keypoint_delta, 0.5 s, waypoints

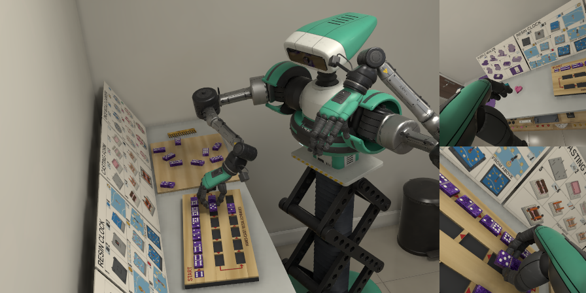R -90 937 1385, -9 99 10, -99 -8 -12, 21, tips 15 30 124, 24 65 125, 7 66 125, -10 43 55, -22 42 51. L 235 574 1091, -3 100 -1, 83 3 55, 96, tips 15 12 123, 21 -106 124, 4 -106 125, -13 -107 122, -28 -104 102. Base. Camera 992, -3 46 89, 100 7 0

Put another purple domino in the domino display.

R501507496486499498516502503t502518494i499490497m499491497r500499500l500500500 L500500501 B500500500
